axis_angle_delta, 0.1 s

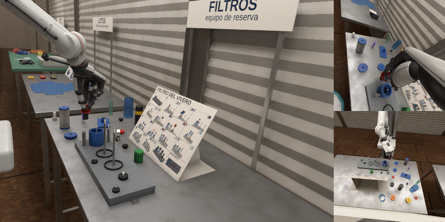R 463 115 193, 0 1 -100, 69 72 1, 1, tips 22 54 176, 34 76 178, 9 77 178, -14 61 80, -31 59 72. Base. Camera 196 -915 507, 53 79 -29, 84 -53 9

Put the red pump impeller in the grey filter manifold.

position: 1.2 -3.7 -0.8; rotation: -0.31 0.10 0.95 2.3; gripper: 0.0; thumb: 0.1 1.1 -0.3; index: -0.2 -0.6 -0.2; middle: 0.0 -0.5 -0.2; ring: 0.0 0.0 0.0; little: 0.1 0.0 0.0
base: 0.0 0.0 0.0
